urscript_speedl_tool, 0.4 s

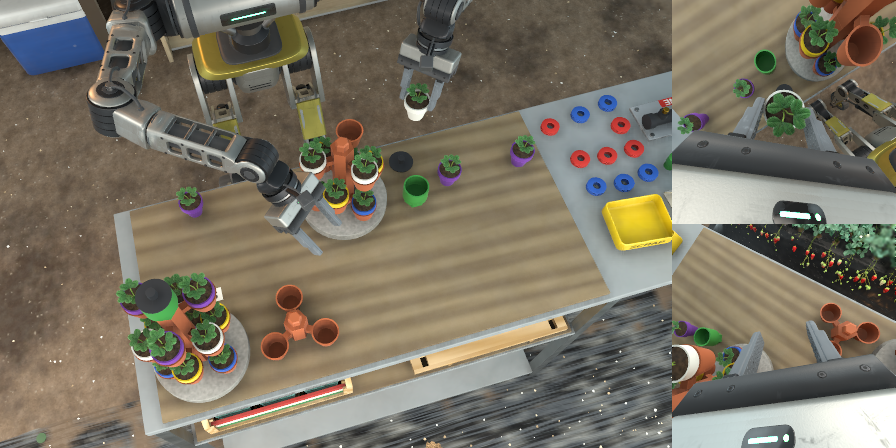R -52 1097 512, 53 79 -31, -51 0 -86, 60. L 140 1077 813, -16 94 -30, -87 1 49, 53. Base. Camera 1325, -2 90 44, 100 3 0

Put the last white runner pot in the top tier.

speedl(in_tool([-0.090, 0.211, 0.135, -0.31, 0.47, 0.31]), a=5) # right
rq_move(116) # right
speedl(in_tool([0.183, 0.151, 0.003, 0.00, 0.00, 0.00]), a=5) # left
rq_move(142) # left
set_base([0.000, 0.000, 0.000])
